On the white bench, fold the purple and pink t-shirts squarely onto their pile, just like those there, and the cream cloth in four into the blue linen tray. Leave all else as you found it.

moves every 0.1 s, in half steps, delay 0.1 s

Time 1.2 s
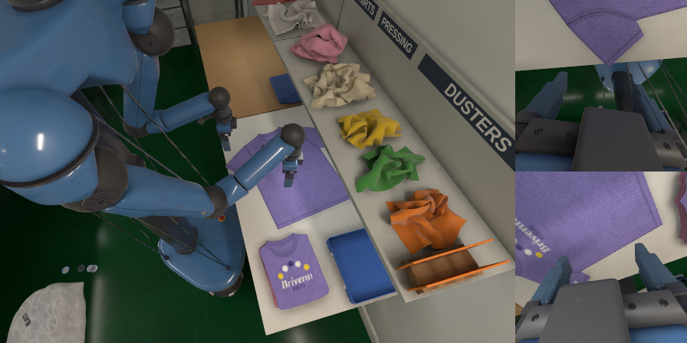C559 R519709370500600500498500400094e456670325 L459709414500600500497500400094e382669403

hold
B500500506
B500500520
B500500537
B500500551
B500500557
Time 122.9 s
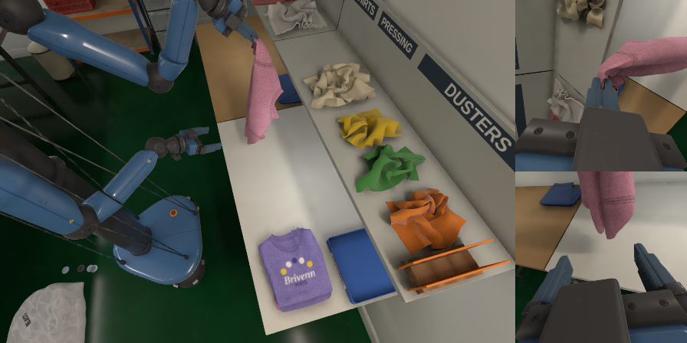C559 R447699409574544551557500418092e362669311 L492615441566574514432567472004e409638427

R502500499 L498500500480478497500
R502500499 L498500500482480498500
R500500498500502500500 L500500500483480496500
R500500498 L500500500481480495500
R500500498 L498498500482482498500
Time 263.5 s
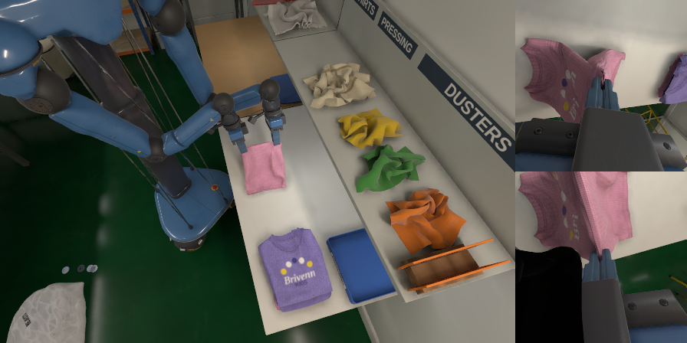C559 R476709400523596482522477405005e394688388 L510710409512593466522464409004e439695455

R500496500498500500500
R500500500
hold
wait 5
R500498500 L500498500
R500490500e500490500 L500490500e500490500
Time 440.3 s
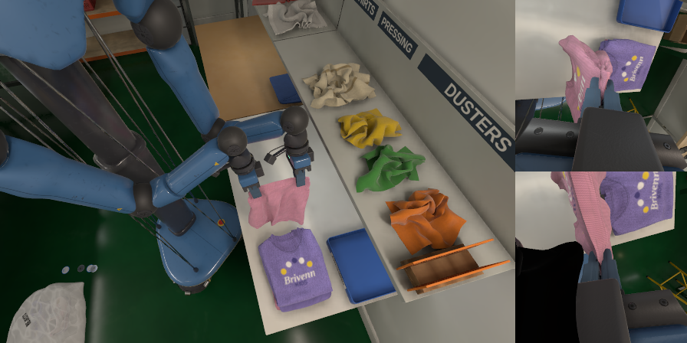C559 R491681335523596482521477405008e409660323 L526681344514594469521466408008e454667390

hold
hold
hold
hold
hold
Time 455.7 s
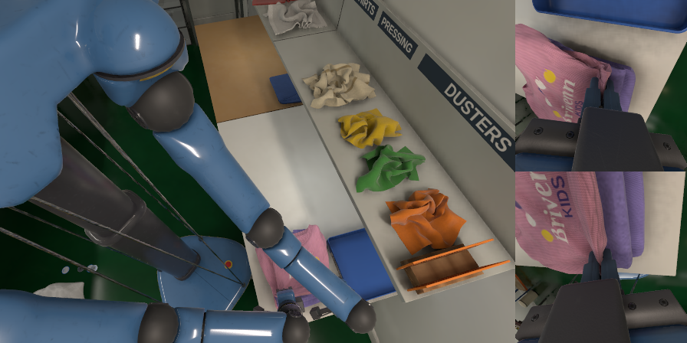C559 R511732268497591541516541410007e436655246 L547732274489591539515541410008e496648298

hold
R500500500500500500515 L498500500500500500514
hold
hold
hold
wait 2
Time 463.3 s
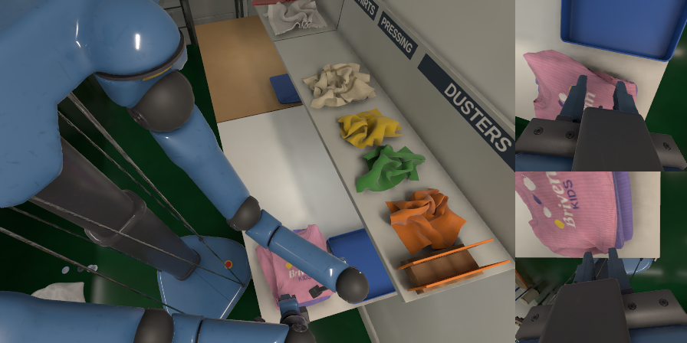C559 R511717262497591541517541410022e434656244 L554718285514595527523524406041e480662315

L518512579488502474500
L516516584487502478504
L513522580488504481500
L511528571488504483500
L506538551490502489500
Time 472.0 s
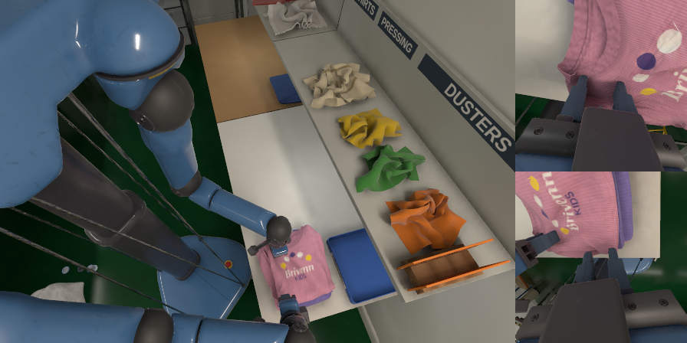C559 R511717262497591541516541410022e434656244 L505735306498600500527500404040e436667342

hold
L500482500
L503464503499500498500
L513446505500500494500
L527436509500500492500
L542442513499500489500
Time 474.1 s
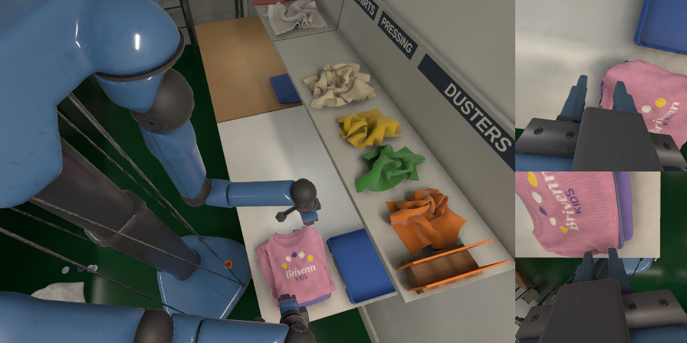C559 R511717262497591541516541410022e434656244 L535716329520598505524500403040e445668335

L501500496 B498501500
L502500492 B497503500
L502500490 B496504500
L502498490 B495504500
L503500486 B494505500
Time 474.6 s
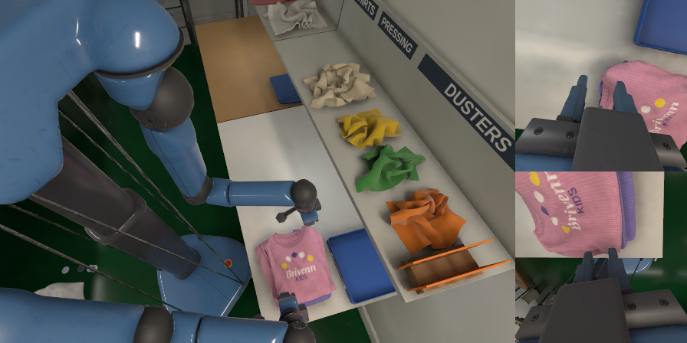C559 R511717263497591541516541410022e433656245 L535716329520598505524500403040e445669336

L504500483 B493506500
L505500479 B492507500
L505500479 B491507500
L506498477 B491508500
L506498475 B490508500
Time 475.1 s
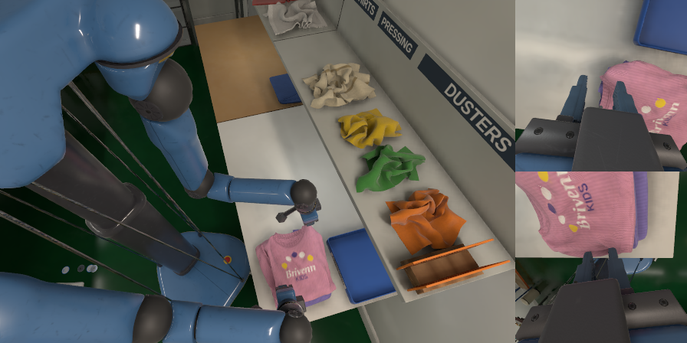C559 R510717269497591541516541410022e432656250 L535717329520598505524500403040e446669341

L507500473 B489509500
L507500471 B488510501
L507498471 B488510501
L509498471 B488510500
L508500469 B488510500
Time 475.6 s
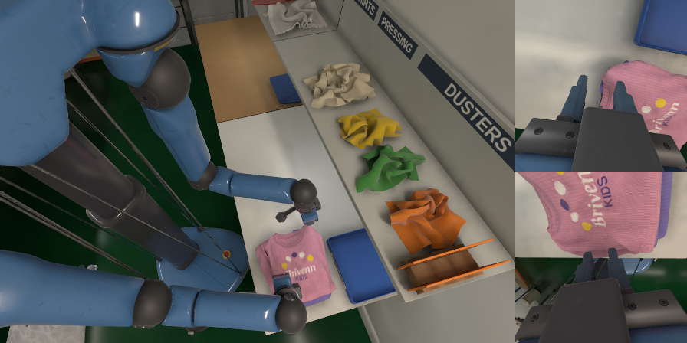C559 R508717277497591541517540410022e430656258 L535716329520598505524500403040e448669349

L508500469 B487510500
L508498469 B487510500
L508498469 B488511500
L508500469 B488510500
L510500469 B488510500
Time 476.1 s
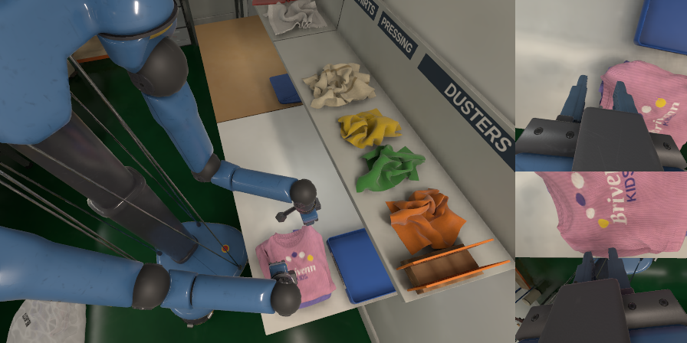C559 R505717286497591541517540410022e428656267 L535716329520598505524500403040e450669355

L507500471 B489510500
L507500473 B489509500
L506500475 B489508500
L504498476 B490508500
L503498478 B492507500
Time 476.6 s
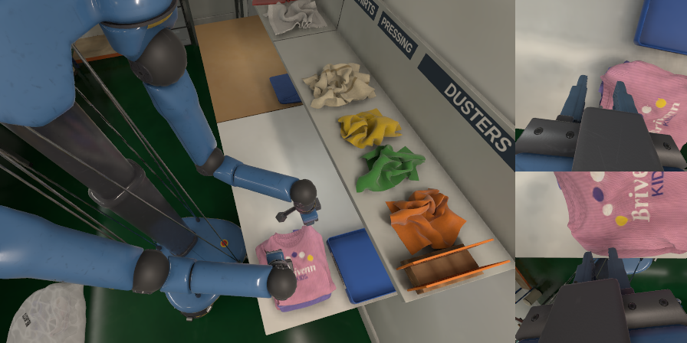C559 R503717294497591541517540410022e426656275 L535716329520598505524500403040e452668361

L505500481 B492507500
L507500481 B493506500
L506500485 B494505500
L503500488 B495504501
L500498490 B496503501
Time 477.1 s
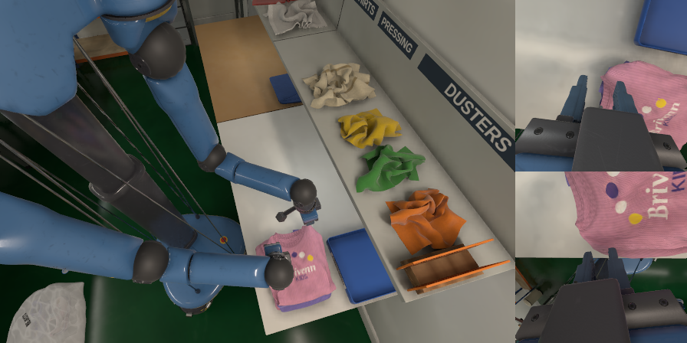C559 R502717299497591541517540410022e425656280 L535717329520598505524500403040e454668364

L502498492 B498502500
B499501500
hold
hold
hold
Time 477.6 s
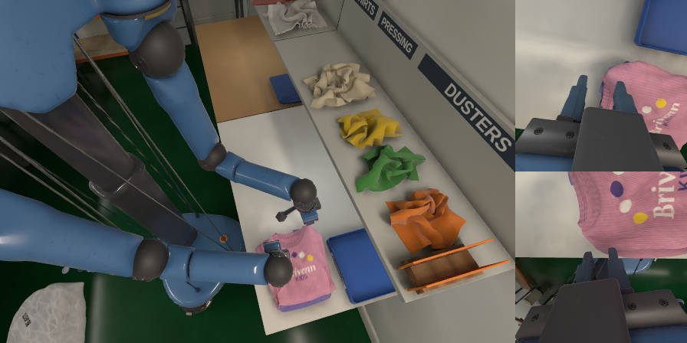C559 R502717300497591541517540410022e424656282 L535716329520598505524500403040e454668365

hold
R501502504495500495503 L509500496501500496500
R502504507490498489506 L521500489502500492503
R506508510483498485500 L533504482503500488500
R508512510478498480507 L541508475503500486505
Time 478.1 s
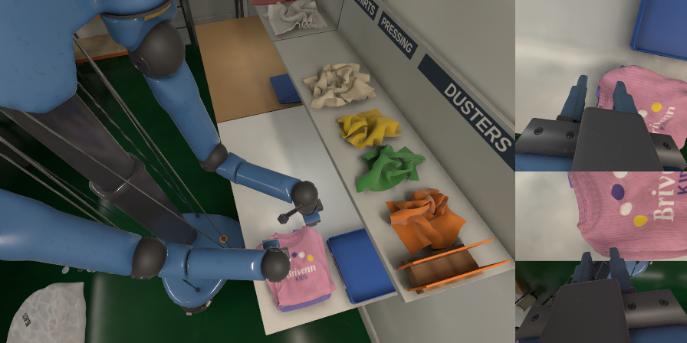C559 R503718301501593536520535408028e423657283 L539717328524597506524500403040e455667364

R509516513479496478500 L546510472503502486500
R509518515478498480504 L548512473503502486507
R511518515480500481500 L551516467503500486500
R511520515482502481503 L552520466503500486500
R510524511483502484500 L543526469502500490500
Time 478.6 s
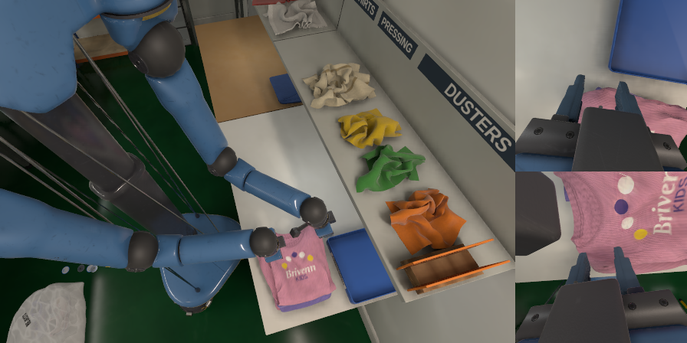C559 R505723305519597516525511404040e415661288 L552721319536593509524500403047e463665358

R506528510484502488500 L531532475500500492500
R504534507492502492500 L516540483499500498500
R503538503 L506544493499500504500
R500532502 L502538499499500506500
R500524502500500500500 L500530500
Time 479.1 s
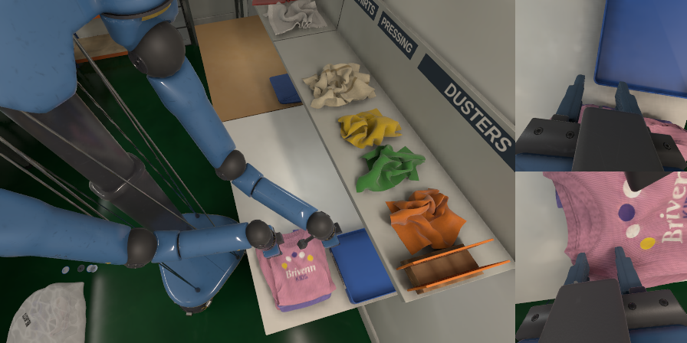C559 R507732306527596507524500403040e413662290 L558731314538592510524500403047e470662353

R500514500 L500514498498500501500
L498504500
hold
hold
R498500500 L494498499500500502500
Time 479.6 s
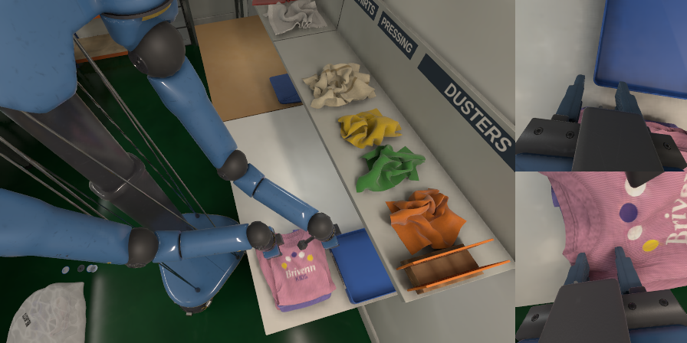C559 R507735306527596507524500403040e414661290 L558734314537593509524500403047e472661352

R498500500 L490498498499500504500
R496500499 L484500496499500506500
R492500498 L479500495498500508500
R492500498 L477498492498500510500
R492500500 L477498494498500510500
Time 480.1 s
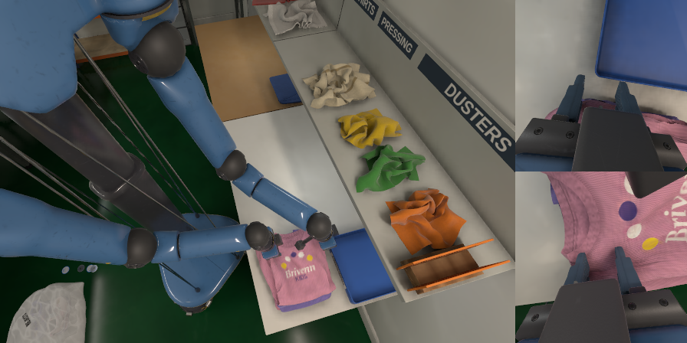C559 R506735306527596507524500403040e413662290 L554734313532595508524500403047e471662352

R490500500 L479500495498500508500
R490502498 L479500495498500508500
R488502497 L479500495498500510500
R488500497 L477500494498500510500
R488500497 L479498495498500508500
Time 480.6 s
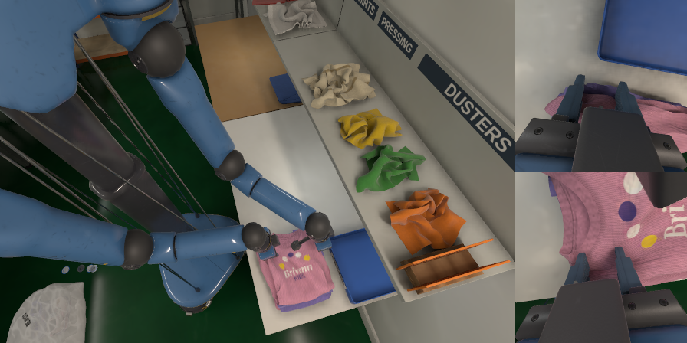C559 R503735306527596507524500403040e410663290 L548734312523597506524500403047e470662353

R488500499 L481498495499500506500
R490500500 L486498497499500504500
L490498498499500504500
R498500500
hold
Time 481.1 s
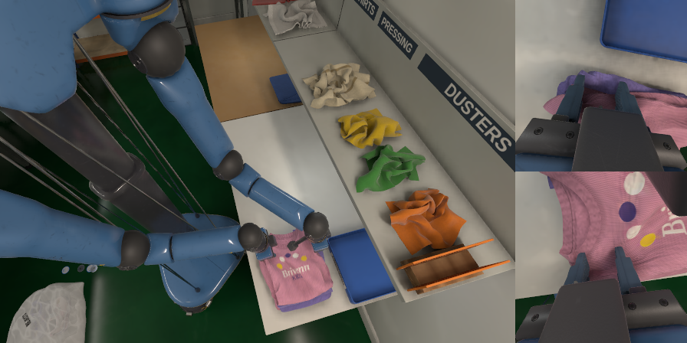C559 R501735305527596507524500403040e408664289 L544734311519598505524500403047e468663353

L500500500
hold
L502498500
L516494504501500494500
R500498500 L531488510503500486500
R500494500 L531472518505500481500
R500486500 L522456526505500479500
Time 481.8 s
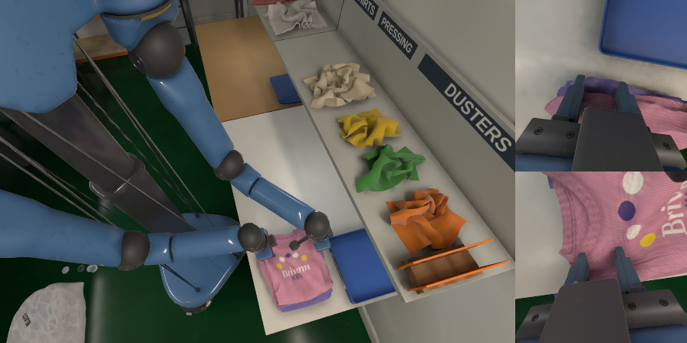C559 R501735305527596507524500403040e408664289 L546733311522597505524500403047e469662353

R498478500 L509448537505500479500
R498472501 L498450549506500483500
R498474501 L489464551
R496478499500500502500 L485478550500500500500
R493480496 L481486553499500504500
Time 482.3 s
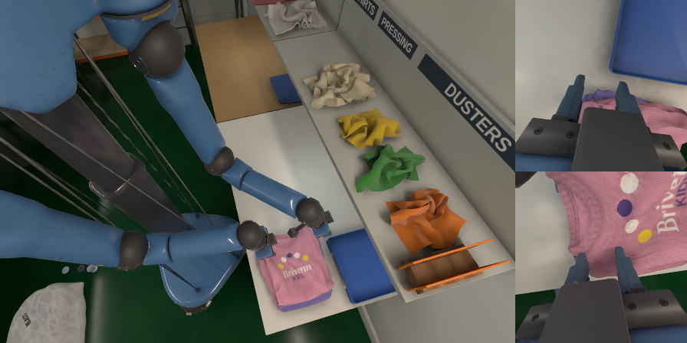C559 R501729305527596507524500403040e407664289 L550721322539592509524500403047e460666360

R487482495500500502500 L479490552499500506500
R481484493 L474490555
R479484493500500502500 L469490556499500504500
R473484493 L463492559500500506500
R471486491498500501500 L460494560500500506500
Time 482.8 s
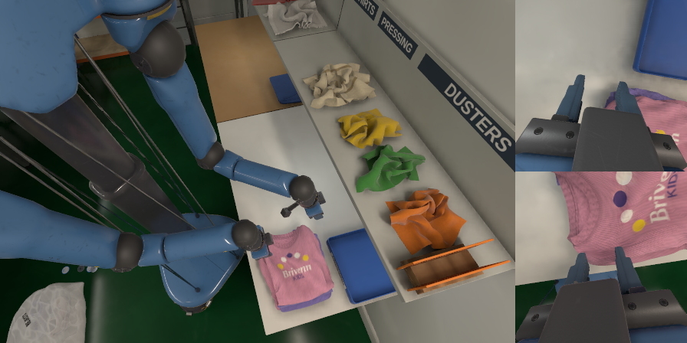C559 R497724304525597507524500403040e403665288 L543717337535593508524499403047e451668368

R469490490 L459496558499500504500
R471492491500500502500 L462498552499498504500
R477494492 L469498542
R485496494 L476500531501500502500
R491498496 L486500515
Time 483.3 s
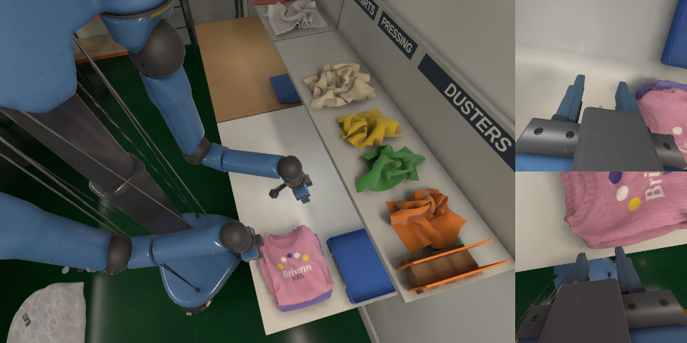C559 R489721302524597506524500403040e396667287 L533716352531595507524499403047e440669373

L497500503
hold
hold
hold
hold
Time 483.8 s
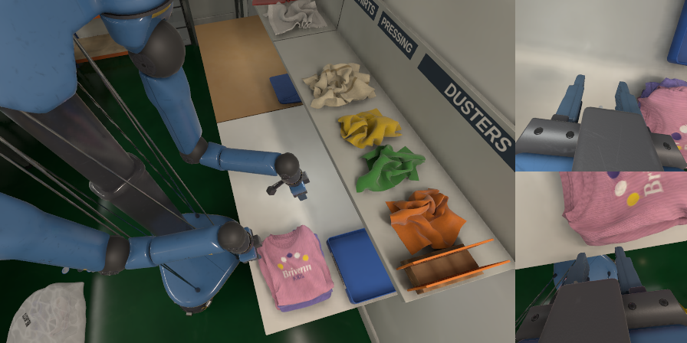C559 R488721301524597506524500403040e395667287 L532716354530595508524500403047e438669373

R498502500 L507500487500500500503
R494504499500500498504 L519500474500500498504
R493506496501500496500 L531502458501500496500
R493508494501500494507 L538506448501500496500
R491512494501500494500 L539508442501500494500
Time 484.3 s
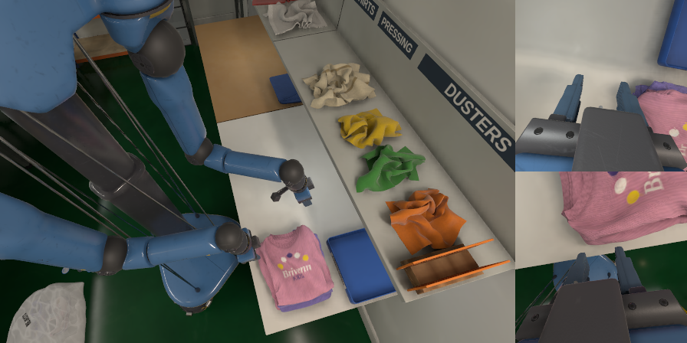C559 R487722301526596506524500403047e393667287 L537717347532594508524500403051e442669372

R489514493501500494503 L537510443501500494504
R491514496502500492500 L534512445499500496500
R491516496502500492504 L534512445499500496500
R493516494502500492500 L536514439
R494518492502500492503 L537518435500502500504
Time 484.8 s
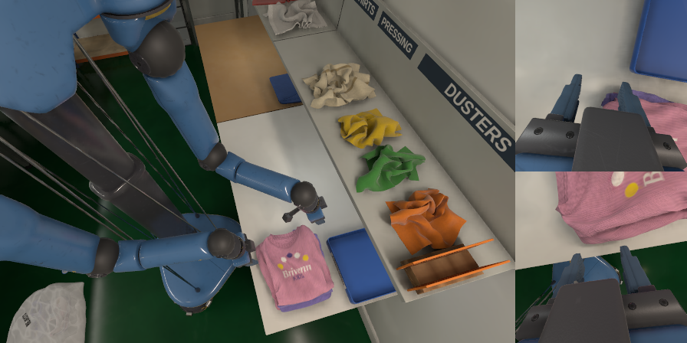C559 R484726299532594508524500403054e387668286 L547720331536593509524500403055e454668365

R494520492502500492500 L536522437
R494524492502500492503 L531526440498500501500
R495528495502500492500 L525530450497500503500
R497530497501500494500 L515536467498500508500
R499536498501500496500 L503544480496500517500
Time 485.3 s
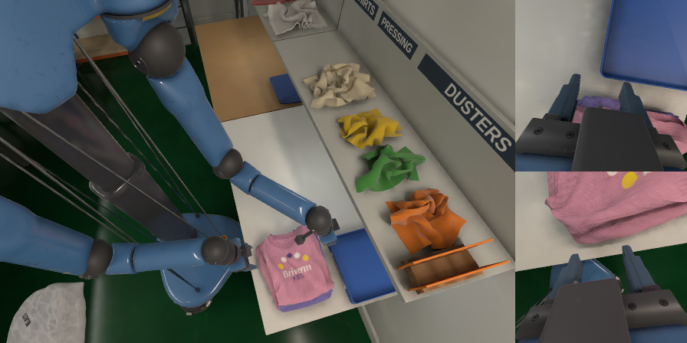C559 R483733297539592509524500403060e382669285 L555728315534594509524500403059e468663355

R500542498501500496500 L497548487492500523500
R502538500 L495542495493500521500
R502528500 L494530499494500515500
R500514500 L494516499
L496504499500500502500
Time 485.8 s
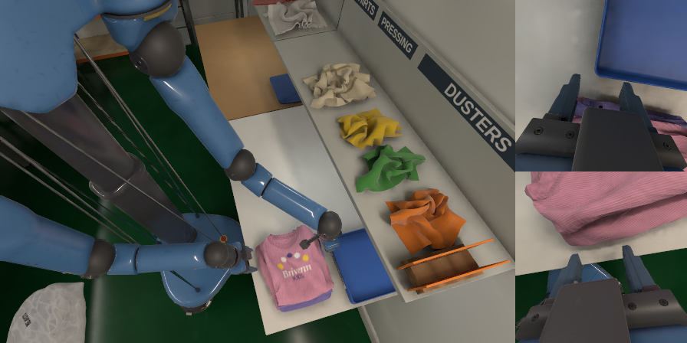C559 R484743297541591510524500403060e382669285 L554739313517598504524500403059e478658350

hold
hold
R504498501 L496500499500500502500
R510498502 L492502498499500506500
R516496504 L488500497498500508500
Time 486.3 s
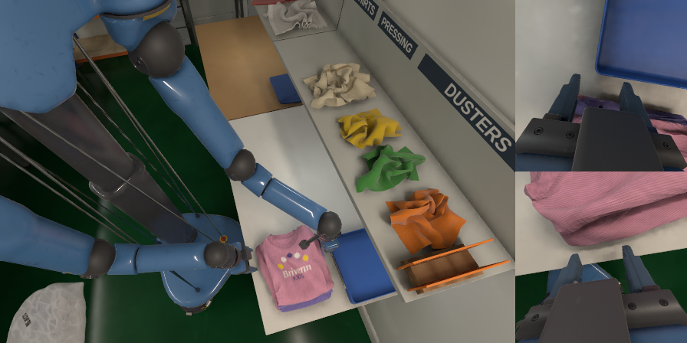C559 R484743297541591510524500403060e383669285 L553739313516599504524500403059e478658350

R517494504 L484500496498500510500
R517492504 L483500496498500510500
R517490506 L484498496498500510500
R517486506 L486496497498500508500
R514486503 L486496497499500506500
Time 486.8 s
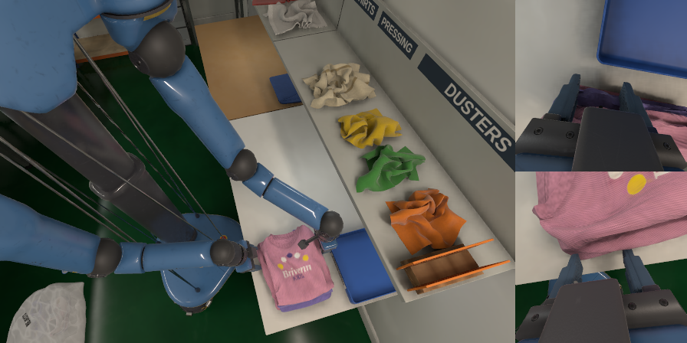C559 R489741298541591510524500403060e387668286 L549739312507600502524500403059e479657350

R514488503 L484498496499500506500
R517488504 L484498496499500506500
R517490504 L486496497499500504500
R517494506 L486496497499500504500
R517496506 L486496497499500504500
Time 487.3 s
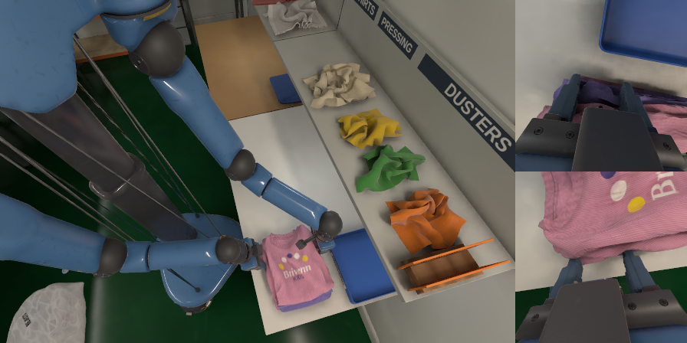C559 R493738299541591510524500403060e391668286 L545738311503600501524500403059e478658350

R516496504 L486496497499500504500
R512496503 L490498498
R508498502 L492498498
hold
R502500500
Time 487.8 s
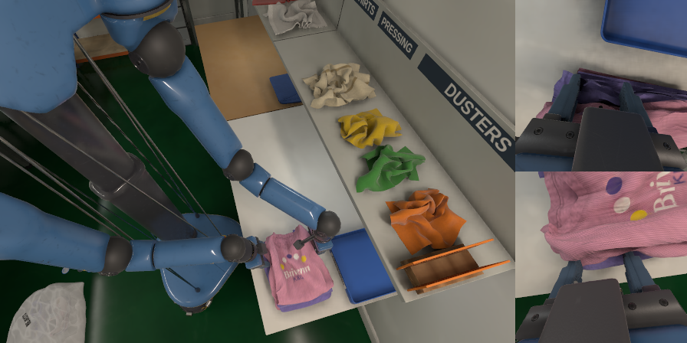C559 R497737300541591510524500403060e395667287 L543738310501600500524500403059e477659350

hold
hold
hold
R484498496 L515498506501500494500
R467496492 L533498510503500486500
R457490489 L541492510505500479500
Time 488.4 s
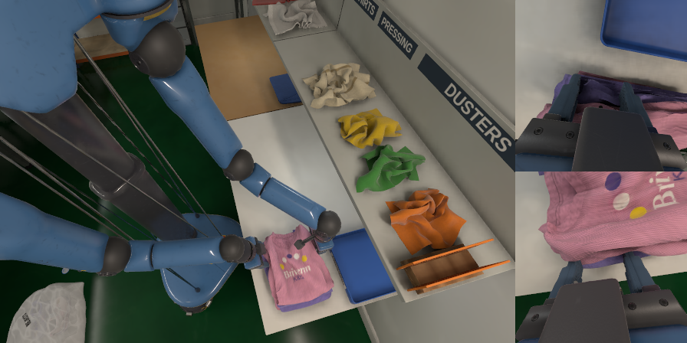C559 R495737300541591510524500403060e394667286 L545738311504600501524500403059e477659350

R455484489 L540484512507500473500
R463472493 L531470518508500469500
R471462499 L519456523508500469500
R482462506500500502500 L503454530506500475500
R489468512499500504500 L492458533504500483500
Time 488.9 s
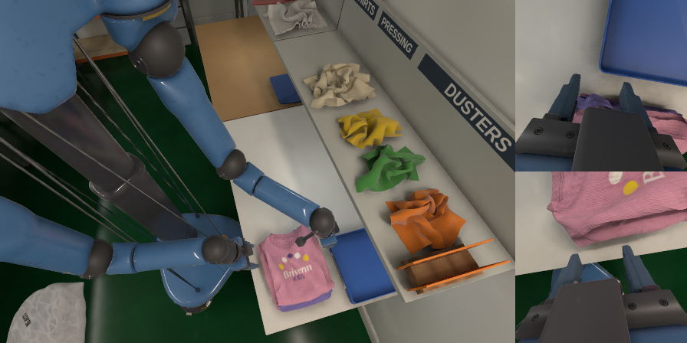C559 R485730298541591510524500403060e382669285 L553730315529595507524500403059e471662353

R491474520499500506500 L484464541504500491500
R491478527499500506500 L477468550503500495500
R490478531499500506500 L472472555501500496500
R489480534498500508500 L467476558501500496500
R489484534498500508500 L467482558
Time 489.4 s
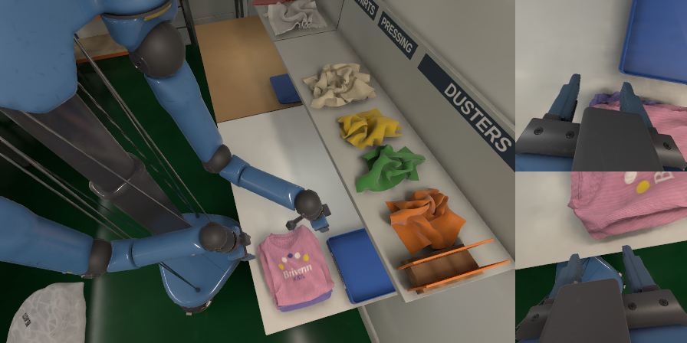C559 R482723305536593509524500403060e382669286 L548721328537593509524500403059e458667362

R492488531 L469486556
R493490529499500504500 L470490554500500502500
R493492529 L469492552499500504500
R493492529501500502500 L469492552
R493494529 L468494554501500504500
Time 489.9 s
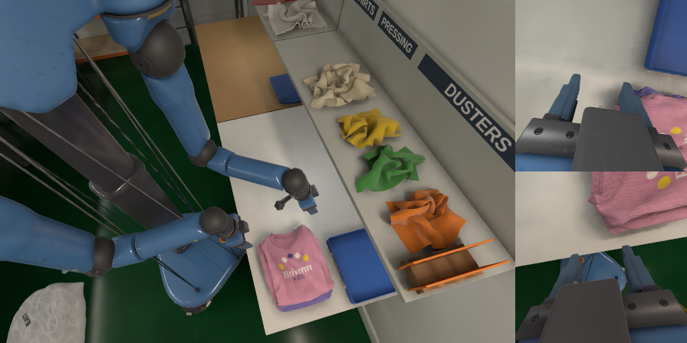C559 R480720314532594507524500403060e384668287 L539717344536593508524499403059e446669370

R493494527500500502500 L467496550
R492496525 L470496544500498502500
R495498519500500502500 L477498535500498502500
R497500514 L484500525
L493500513
